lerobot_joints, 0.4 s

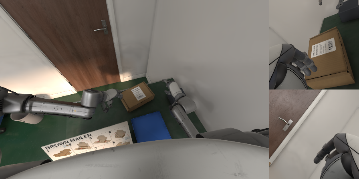R joints -16 20 -13 108 4 -9 12, 536 -300 170, 65 13 -74, 73 14 67, 46, tips 12 8 134, 16 93 136, 7 47 80, -11 43 71. L joints 53 51 -102 123 5 -46 74, 455 68 179, -1 -2 -100, -69 72 -1, 69, tips 12 -9 134, 25 -94 136, 7 -94 135, -11 -94 131. Torso joints 927. Base. Head -9 57. Camera 123 -11 832, 53 -8 -84, -15 -99 0
{"right_j1.pos": -16.2, "right_j2.pos": 20.0, "right_j3.pos": -12.8, "right_j4.pos": 108.2, "right_j5.pos": 4.3, "right_j6.pos": -9.1, "right_j7.pos": 11.9, "right_grip.pos": 44, "right_thumb_x.pos": 11.6, "right_thumb_y.pos": 8.1, "right_thumb_z.pos": 134.3, "right_index_x.pos": 16.3, "right_index_y.pos": 93.4, "right_index_z.pos": 135.9, "right_middle_x.pos": 7.0, "right_middle_y.pos": 47.1, "right_middle_z.pos": 80.1, "right_ring_x.pos": -10.8, "right_ring_y.pos": 43.3, "right_ring_z.pos": 71.4, "left_j1.pos": 53.4, "left_j2.pos": 50.8, "left_j3.pos": -101.5, "left_j4.pos": 123.5, "left_j5.pos": 4.9, "left_j6.pos": -46.3, "left_j7.pos": 73.8, "left_grip.pos": 67, "left_thumb_x.pos": 11.7, "left_thumb_y.pos": -8.5, "left_thumb_z.pos": 134.2, "left_index_x.pos": 24.7, "left_index_y.pos": -93.7, "left_index_z.pos": 135.5, "left_middle_x.pos": 6.6, "left_middle_y.pos": -94.3, "left_middle_z.pos": 135.4, "left_ring_x.pos": -11.3, "left_ring_y.pos": -94.4, "left_ring_z.pos": 131.3, "t1.pos": 926.9, "forward.pos": 0.0, "left.pos": 0.0, "turn_left.pos": 0.0, "pan.pos": -8.6, "tilt.pos": 57.4}

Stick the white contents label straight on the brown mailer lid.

{"right_j1.pos": -16.1, "right_j2.pos": 19.9, "right_j3.pos": -12.8, "right_j4.pos": 108.1, "right_j5.pos": 4.2, "right_j6.pos": -9.2, "right_j7.pos": 11.9, "right_grip.pos": 44, "right_thumb_x.pos": 11.8, "right_thumb_y.pos": 8.8, "right_thumb_z.pos": 134.3, "right_index_x.pos": 16.4, "right_index_y.pos": 93.6, "right_index_z.pos": 135.9, "right_middle_x.pos": 6.7, "right_middle_y.pos": 47.1, "right_middle_z.pos": 79.5, "right_ring_x.pos": -10.8, "right_ring_y.pos": 43.5, "right_ring_z.pos": 71.1, "left_j1.pos": 49.8, "left_j2.pos": 55.7, "left_j3.pos": -99.8, "left_j4.pos": 125.7, "left_j5.pos": -0.6, "left_j6.pos": -45.5, "left_j7.pos": 75.3, "left_grip.pos": 67, "left_thumb_x.pos": 11.3, "left_thumb_y.pos": -8.4, "left_thumb_z.pos": 134.1, "left_index_x.pos": 24.7, "left_index_y.pos": -93.9, "left_index_z.pos": 135.5, "left_middle_x.pos": 6.6, "left_middle_y.pos": -94.5, "left_middle_z.pos": 135.5, "left_ring_x.pos": -11.3, "left_ring_y.pos": -94.5, "left_ring_z.pos": 131.3, "t1.pos": 926.7, "forward.pos": 0.0, "left.pos": 0.0, "turn_left.pos": 0.0, "pan.pos": -8.7, "tilt.pos": 57.3}
